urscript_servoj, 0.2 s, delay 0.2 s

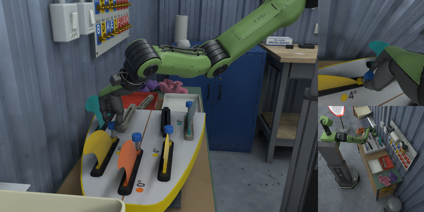R joints 27 42 72 -102 84, 469 -582 158, 0 -1 -100, -25 -97 1, 15, tips 16 26 125, 14 68 126, 7 44 70, -10 42 62. Torso joints 778. Base. Camera 1029 -139 485, -82 -44 -36, -48 88 1
servoj([0.4660, 0.7410, 1.2628, -1.7725, 1.4606])
rq_move(216)
set_thumb([0.016, 0.026, 0.125])
set_index([0.014, 0.068, 0.126])
set_middle([0.007, 0.044, 0.070])
set_ring([-0.010, 0.042, 0.062])
set_torso([0.778])
set_base([0.000, 0.000, 0.0000])

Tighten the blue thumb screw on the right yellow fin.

servoj([0.4672, 0.7406, 1.2617, -1.7727, 1.4606])
rq_move(239)
set_thumb([-0.003, 0.033, 0.124])
set_index([0.032, 0.062, 0.126])
set_middle([0.006, 0.044, 0.069])
set_base([0.000, 0.000, 0.0002])
